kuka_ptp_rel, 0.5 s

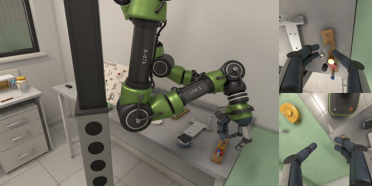R joints 0 -16 129 -42 -105 -108, 351 -291 222, 0 0 -100, -8 100 0, 45, tips 0 -31 145, 12 30 147, -12 30 147. L joints -36 24 61 13 -64 147, 511 -96 89, -11 24 -96, 40 -88 -27, 32, tips 0 25 146, 12 -24 147, -12 -24 147. Torso joints 826. Base. Camera -89 -716 639, 22 88 -41, 97 -24 0

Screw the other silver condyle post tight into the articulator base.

R: GRIP(44.3)
L: PTP_REL {A1 -0.03, A2 0.98, A3 -4.95, A4 0.19, A5 4.16, A6 -0.52}
L: GRIP(32.5)
